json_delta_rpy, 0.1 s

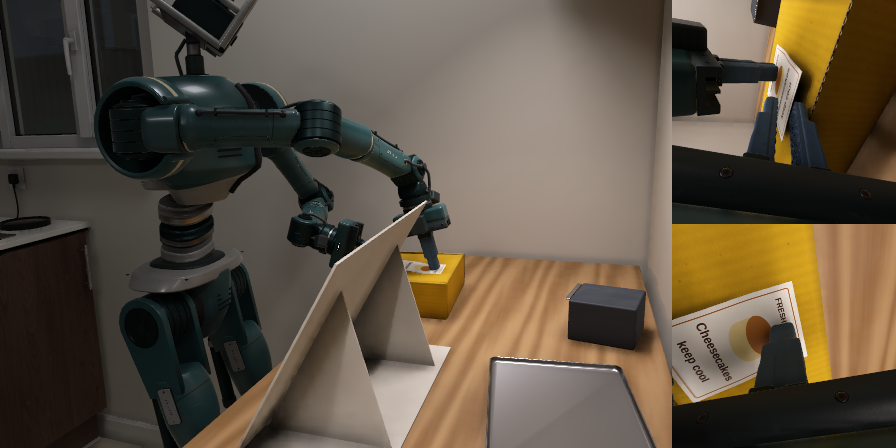R 497 129 88, 27 -1 -96, 96 -1 27, 0. L 391 131 93, 96 -1 -27, -27 1 -96, 13. Base. Camera 721 -1106 431, -33 92 -20, 94 33 -4

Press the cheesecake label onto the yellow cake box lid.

{"left": {"position": {"x": -6.0, "y": 0.2, "z": 0.1}}}
